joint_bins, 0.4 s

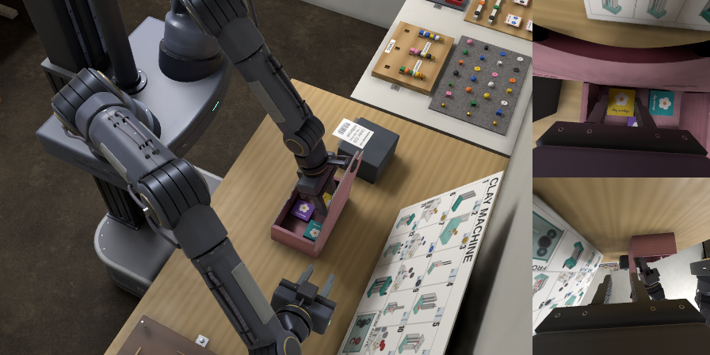R joints 19 70 -19 48 55 94 48, 596 -241 895, -1 91 -42, -100 -1 0, 34. L joints -53 74 -40 92 33 19 6, 526 -23 812, 34 0 -94, 0 -100 0, 45. Torso joints 542. Base. Camera 704 -685 1896, -26 50 -83, 89 46 0

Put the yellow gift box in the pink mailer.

128 128 128 128 128 128 128 78 131 132 130 125 128 126 128 139 128 128 128 128
